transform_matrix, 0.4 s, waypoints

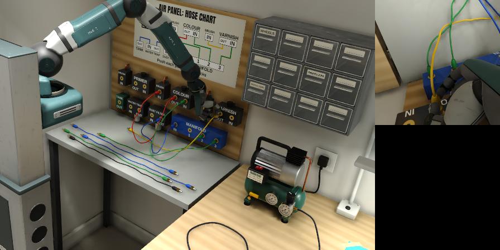R 625 -362 211, 58 -69 -44, -5 50 -86, 2, tips 18 34 106, 18 58 108, 7 44 65. Camera -746 -1068 897, 77 47 -43, 56 -82 10
matrix: -0.817 -0.049 0.575 0.625 -0.517 0.504 -0.692 -0.362 -0.256 -0.862 -0.437 0.211; gripper: 0.002; thumb: 0.018 0.034 0.106; index: 0.018 0.058 0.108; middle: 0.007 0.044 0.065

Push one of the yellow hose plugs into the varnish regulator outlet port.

matrix: -0.813 -0.068 0.579 0.629 -0.530 0.501 -0.685 -0.364 -0.243 -0.863 -0.443 0.211; gripper: 0.000; thumb: 0.019 0.050 0.097; index: 0.021 0.042 0.098; middle: 0.007 0.045 0.063
